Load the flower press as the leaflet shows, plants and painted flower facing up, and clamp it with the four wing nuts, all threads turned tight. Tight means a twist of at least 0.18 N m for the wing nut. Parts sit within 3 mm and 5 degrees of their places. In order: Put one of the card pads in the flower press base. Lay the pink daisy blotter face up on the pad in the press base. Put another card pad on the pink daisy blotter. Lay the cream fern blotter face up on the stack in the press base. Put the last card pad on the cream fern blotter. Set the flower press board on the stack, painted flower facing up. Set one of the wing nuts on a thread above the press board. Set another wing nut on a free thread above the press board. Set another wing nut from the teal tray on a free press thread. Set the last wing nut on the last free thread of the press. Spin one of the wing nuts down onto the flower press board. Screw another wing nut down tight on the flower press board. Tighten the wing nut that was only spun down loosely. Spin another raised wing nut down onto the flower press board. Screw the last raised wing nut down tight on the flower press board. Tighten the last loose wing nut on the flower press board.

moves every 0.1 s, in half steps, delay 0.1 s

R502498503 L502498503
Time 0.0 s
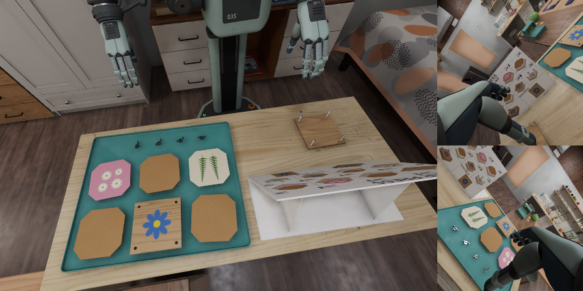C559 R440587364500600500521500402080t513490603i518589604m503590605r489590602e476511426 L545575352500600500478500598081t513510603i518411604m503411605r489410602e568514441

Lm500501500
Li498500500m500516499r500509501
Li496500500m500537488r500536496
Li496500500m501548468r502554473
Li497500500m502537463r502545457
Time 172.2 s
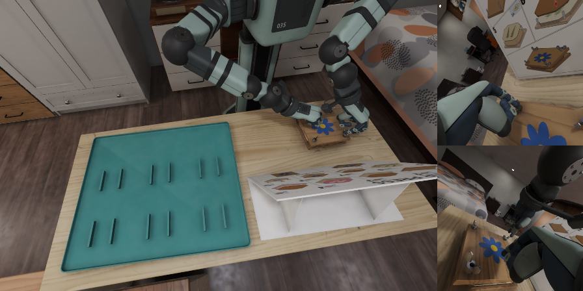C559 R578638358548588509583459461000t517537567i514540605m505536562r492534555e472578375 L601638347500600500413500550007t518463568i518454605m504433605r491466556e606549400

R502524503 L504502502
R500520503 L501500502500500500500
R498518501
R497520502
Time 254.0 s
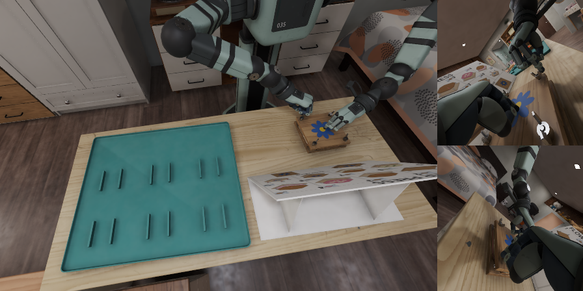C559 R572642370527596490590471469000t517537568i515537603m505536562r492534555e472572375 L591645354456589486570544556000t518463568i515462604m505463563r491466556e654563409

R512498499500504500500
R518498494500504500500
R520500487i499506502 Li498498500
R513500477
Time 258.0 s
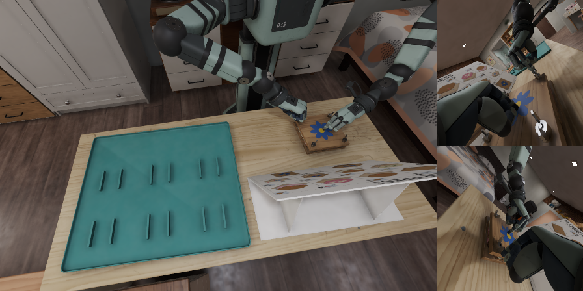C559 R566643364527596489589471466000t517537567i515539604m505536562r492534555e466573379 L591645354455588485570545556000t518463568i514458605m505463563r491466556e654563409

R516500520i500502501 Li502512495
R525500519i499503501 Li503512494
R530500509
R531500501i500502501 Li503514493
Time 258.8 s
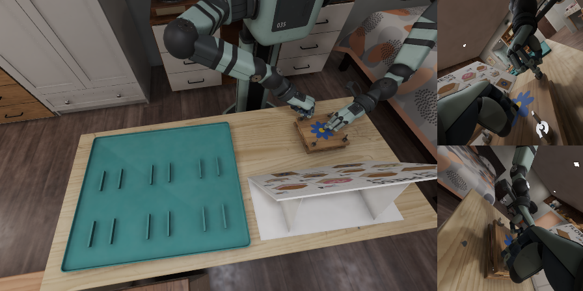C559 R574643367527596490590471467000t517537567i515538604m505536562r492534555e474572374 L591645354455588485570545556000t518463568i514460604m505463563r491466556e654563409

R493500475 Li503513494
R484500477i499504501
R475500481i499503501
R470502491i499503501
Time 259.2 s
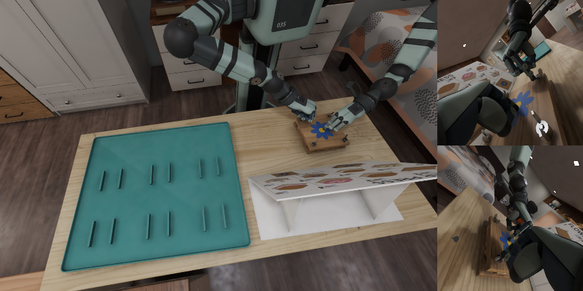C559 R573643363527596490590471467000t517537567i515539604m505536562r492534555e473572375 L591645354455588485570545556000t518463568i514460605m505463563r491466556e654563409

R468502502
R471500512i500499500
R480500520e474512515
R491500525e486510508 Li503512494
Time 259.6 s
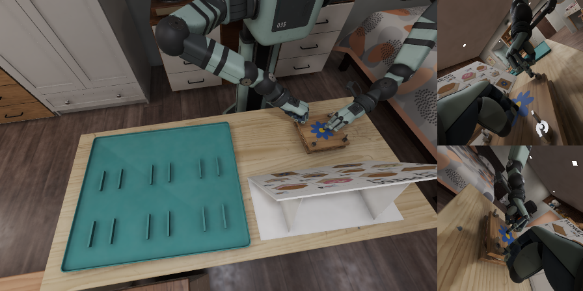C559 R567643363527596489589471466000t517537567i514545606m505536562r492534555e467572378 L591645354455588485570545556000t518463568i515460604m505463563r491466556e654563409

R503502526
R515500526i500497499
R525502521i500498499
R533502512
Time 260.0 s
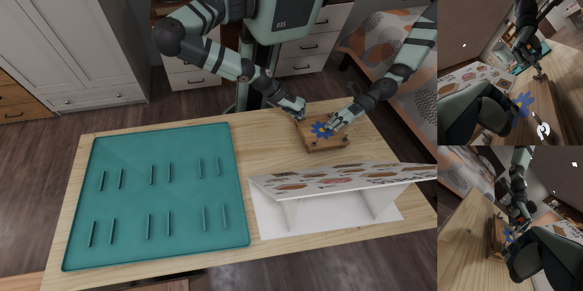C559 R566643368527596489589471466000t517537567i514540605m505536562r492534555e466574379 L591645354456588485570544556000t518463568i515462604m505463563r491466556e654563409

R531500504i500499500
R523500497
R513500497
R506500498i499504502
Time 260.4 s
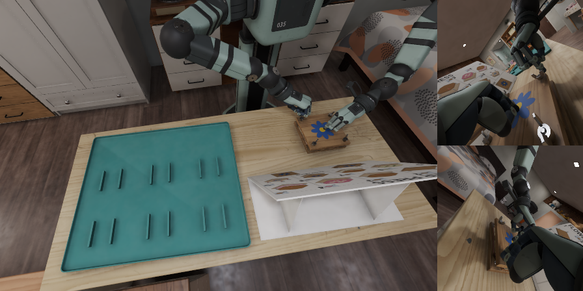C559 R571643369527596490590471467000t517537567i515535603m505536562r492534555e472573375 L591645354456588485570544556000t518463568i515463603m505463563r491466556e654563409

Ri499505502
hold
hold
Ri499505502
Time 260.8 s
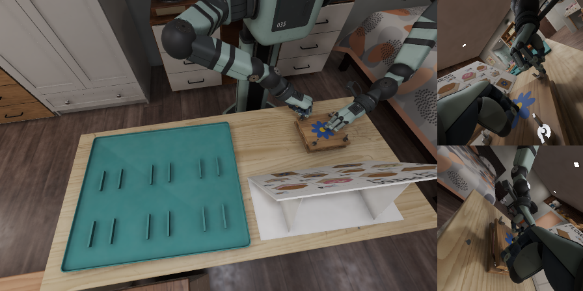C559 R572643369527596490590471467000t517537567i515537603m505536562r492534555e472573375 L591645354456588485570544556000t518463568i515463603m505463563r491466556e654563409

R506498498i499506502
R516496500500502500500
R523494497i499507502
R524496489
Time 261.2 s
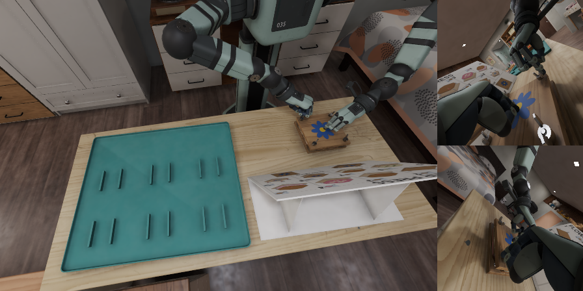C559 R573643369527596490589471466000t517537567i515537603m505536562r492534555e474573374 L591645354456588485570544556000t518463568i515463603m505463563r491466556e654563409

R515498480i499507502
R501500476i499507502
R490500475i498507502
R483500478i498507502
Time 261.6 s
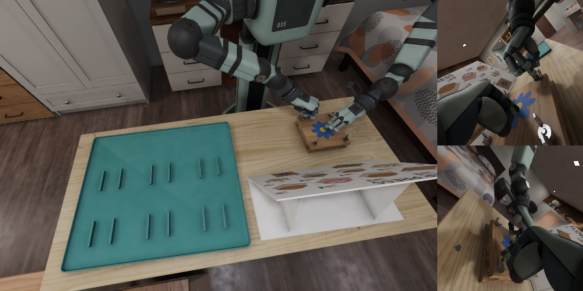C559 R576642366527596490589471466000t517537567i515540605m505536562r492534555e476572373 L591645354456588485570544556000t518463568i515463603m505463563r491466556e654563409

R476502486i499504501
R472502497i500501500
R472500504i501495499
R477500510i501495499
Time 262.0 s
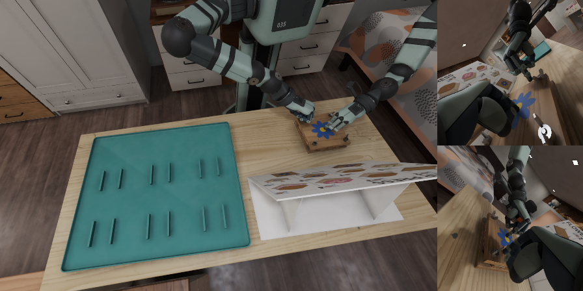C559 R571642363527596489589471466000t517537567i513546606m505536562r492534555e472572376 L591645354456588485570544556000t518463568i515464603m505463563r491466556e654563409

R482500516
R492500522i500497499
R500500523
R510502523
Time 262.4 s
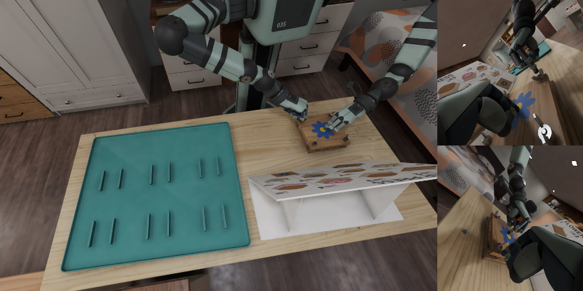C559 R567642366527596489589471466000t517537567i515540605m505536562r492534555e467572378 L591645354456588485570544556000t518463568i515464603m505463563r491466556e654563409

R519502521e517508489
R526500513
R527500509
R524500501
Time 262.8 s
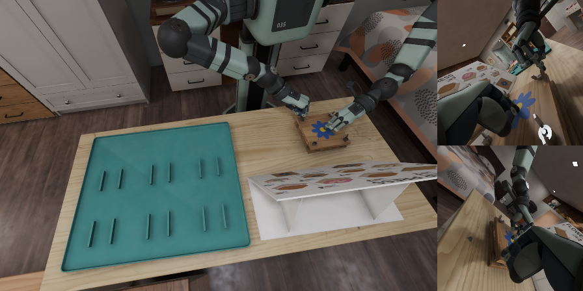C559 R570643370527596489589471466000t517537567i515538604m505536562r492534555e470573376 L591645354456588485570544556000t518463568i515464603m505463563r491466556e654563409

R518500496
R510500497
hold
hold
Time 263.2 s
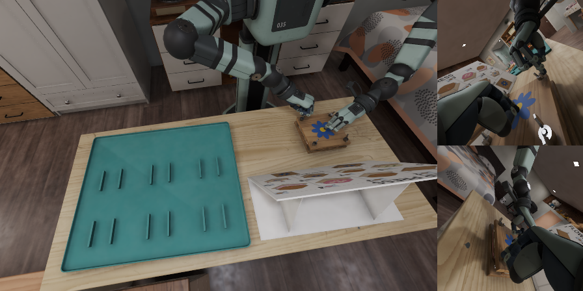C559 R573643370527596489589471466000t517537567i515537603m505536562r492534555e474573374 L591645354456588485570544556000t518463568i515464603m505463563r491466556e654563409

R509498495
R515498490i499504501
R516498482i499505502
R513500474
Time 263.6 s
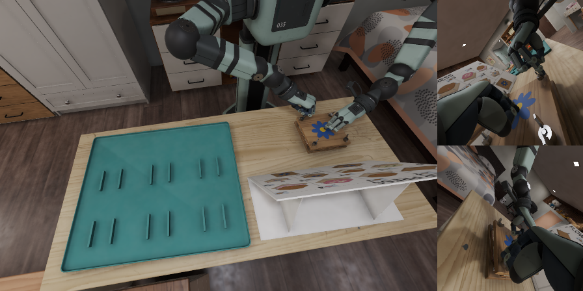C559 R575642369527596490589471466000t517537568i515537603m505536562r492534555e475572374 L591645354456588485570544556000t518463568i515464603m505463563r491466556e654563409

R502500473i499506502
R489500473i499506502
R477502480i499505501
R473502491i500501500
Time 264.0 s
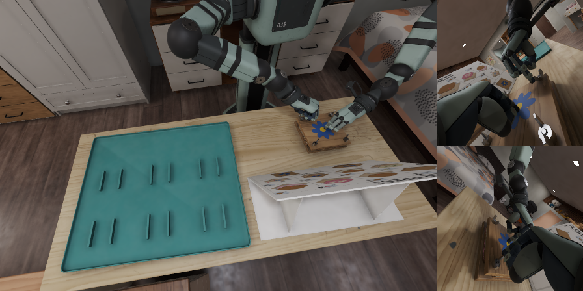C559 R576642364527596489589471466000t517537567i514542605m505536562r492534555e476572373 L591645354456588485570544556000t518463568i515464603m505463563r491466556e654563409

R476500499i500498499
R484500502i500498500
R492500503i500501500
Ri500501500
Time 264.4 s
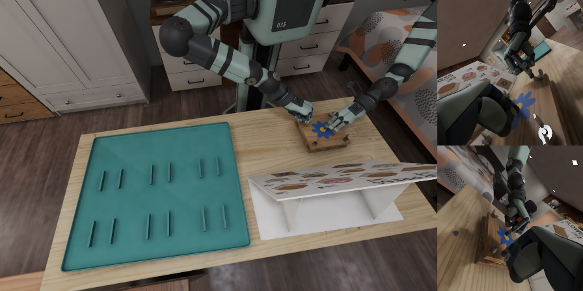C559 R570642362527596489589471466000t517537567i515539604m505536562r492534555e471572376 L591645354456588485570544556000t518463568i515464603m505463563r491466556e654563409

hold
hold
hold
R503482495500504500500
R504466486500508500500
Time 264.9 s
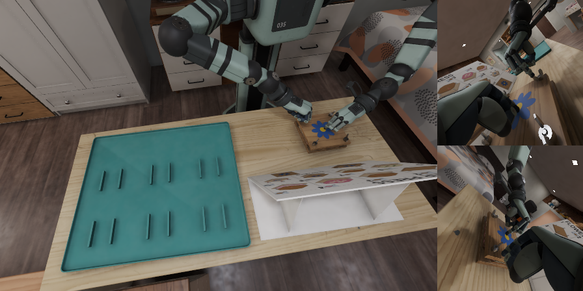C559 R570642362527596489589471466000t517537567i515540604m505536562r492534555e470572376 L591645354456588485570544556000t518463568i515464603m505463563r491466556e654563409

R511472469500516500500
R514488450500524500500e526492487
R517496441500528500500e529498485
R517498441500528500500
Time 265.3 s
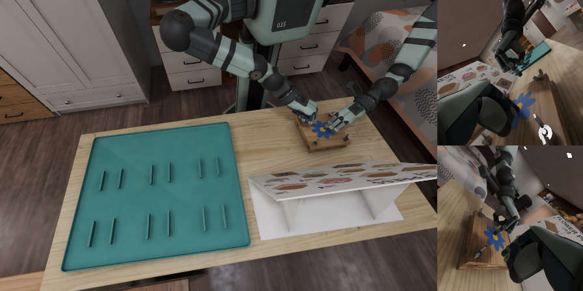C559 R571637355526596486585471455000t517537567i515540604m505536562r492534555e473568375 L591645354456588485570544556000t518463568i515464603m505463563r491466556e654563409

R516498446500526500500
R514498456500524500500
R507498474
R504498492498504501500
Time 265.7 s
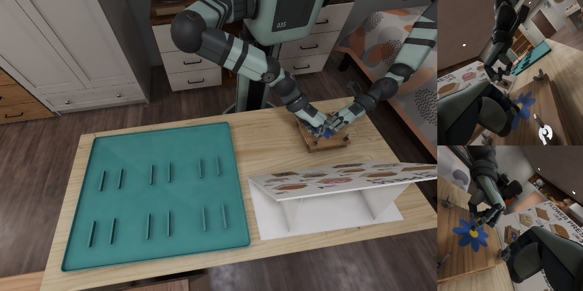C559 R575637343523596482574471439000t517537567i515540604m505536562r492534555e481567372 L591645354456588485570544556000t518463568i515464603m505463563r491466556e654563409

R500500500
R500500500500500500500
R500502500
hold
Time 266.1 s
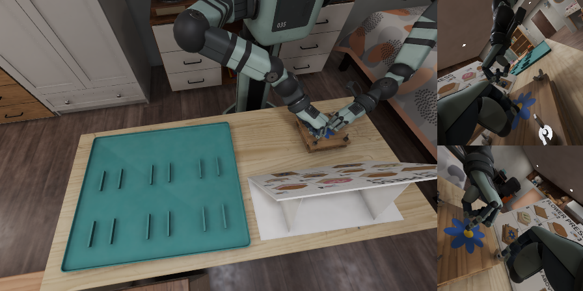C559 R575637342522596481573471438000t517537567i515540604m505536562r492534555e482567372 L591645354456588485570544556000t518463568i515465603m505463563r491466556e654563409

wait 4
R500500500
hold
hold
R500510500
R498520501
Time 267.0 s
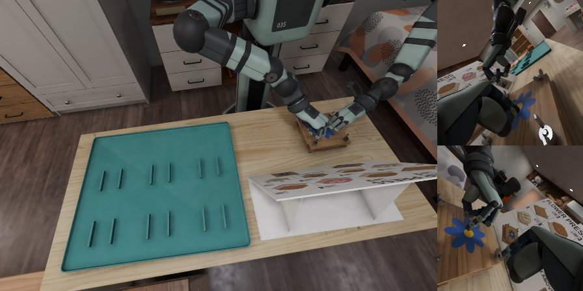C559 R575637342522596481573471438000t517537567i515540604m505536562r492534555e482567372 L591645354456588485570544556000t518463568i515465603m505463563r491466556e654563409

R500524500
R503522500
R507514502
R514504502
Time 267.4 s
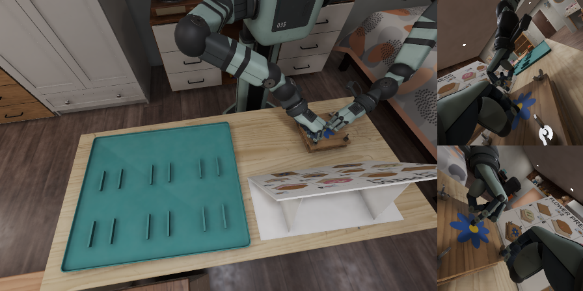C559 R575641343522596481573471438000t517537567i515540604m505536562r492534555e482569371 L591645354456588485570544556000t518463568i515465602m505463563r491466556e654563409

R523500497
R527500489
R524500481i499503501
R515500473i499504502
